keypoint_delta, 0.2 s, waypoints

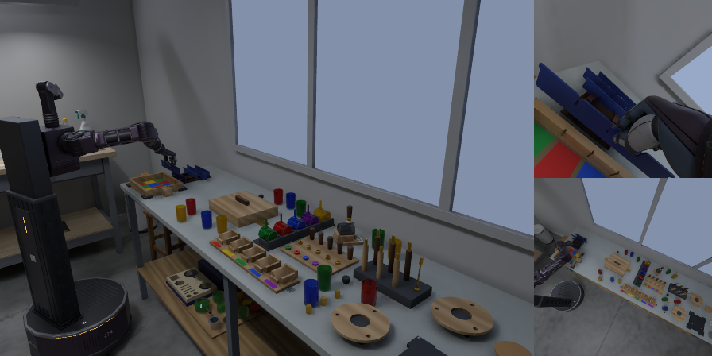R -575 616 2174, 7 100 6, 80 -9 59, 0, tips 13 34 104, 20 43 106, 5 43 105, -8 33 50, -16 31 48. Base. Camera 732, -1 31 95, 100 2 0

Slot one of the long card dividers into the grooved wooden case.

R465505462499500499499500499t506536476i494479488m498481487r500500499l501500500 B500500500
